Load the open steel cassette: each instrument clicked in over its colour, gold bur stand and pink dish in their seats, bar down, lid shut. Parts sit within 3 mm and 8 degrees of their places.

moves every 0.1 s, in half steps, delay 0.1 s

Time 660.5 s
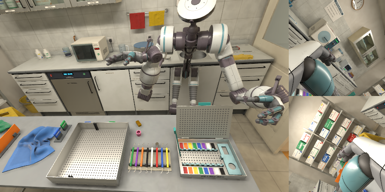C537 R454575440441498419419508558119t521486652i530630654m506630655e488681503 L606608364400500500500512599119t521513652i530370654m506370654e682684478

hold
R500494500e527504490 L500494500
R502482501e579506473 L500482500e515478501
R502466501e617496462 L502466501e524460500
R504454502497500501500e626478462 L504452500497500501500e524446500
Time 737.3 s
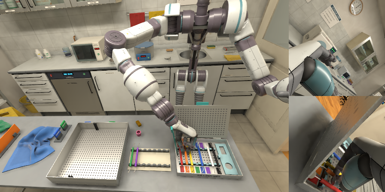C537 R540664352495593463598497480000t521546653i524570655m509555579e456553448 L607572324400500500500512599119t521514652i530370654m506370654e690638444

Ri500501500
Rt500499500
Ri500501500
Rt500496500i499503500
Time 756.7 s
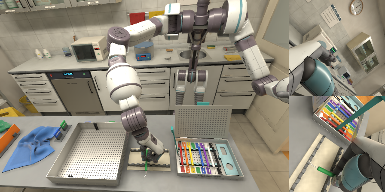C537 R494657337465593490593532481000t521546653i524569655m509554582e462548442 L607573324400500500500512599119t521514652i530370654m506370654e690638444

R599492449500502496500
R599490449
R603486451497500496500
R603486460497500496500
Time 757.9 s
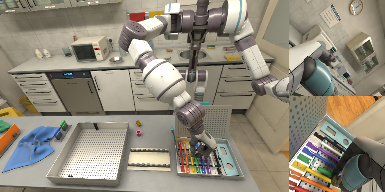C537 R550657343471595490594526479000t521546653i524569655m509555580e483540427 L607572324400500500500512599119t521514652i530370654m506370654e689637444

R513528515
R502510505
hold
hold
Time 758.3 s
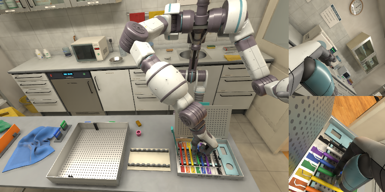C537 R553662345471595490594526479000t521546653i524569655m509555580e485541426 L607573324400500500500512599119t521514652i530370654m506370654e690637444

hold
hold
R501502498498504499500t503511497i502488496m500501499
R501504498498506499500t503509498i502490497
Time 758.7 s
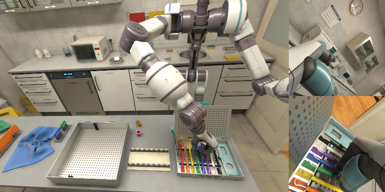C537 R553662345472595490594526479000t521546653i524569655m509555580e484541426 L607572324400500500500512599119t521514652i530370654m506370654e690637444

R500506500498506499500t502507498i501492497
R500506500499504502500t502505498i501494498
R498506499499502502500t500502499i500498499
Rt499500500i500501500
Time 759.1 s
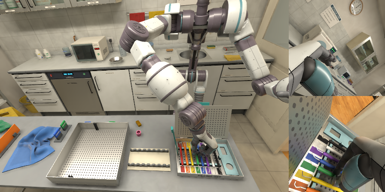C537 R553663345471595490593526475000t521545653i524570655m509556579e485541426 L607572324400500500500512599119t521514652i530370654m506370654e690637444

hold
R500500500t500499500
Ri500501500
Rt501497500i500503500
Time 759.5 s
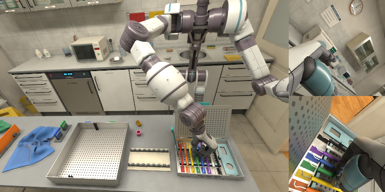C537 R553663345471595490593526475000t521544653i524571655m509556579e485541426 L607572324400500500500512599119t521514652i530370654m506370654e690637444

Rt501495500i499507500m500500502
Ri499507500m500496506
Rt500498500i499508500m500496508
Rm500500506
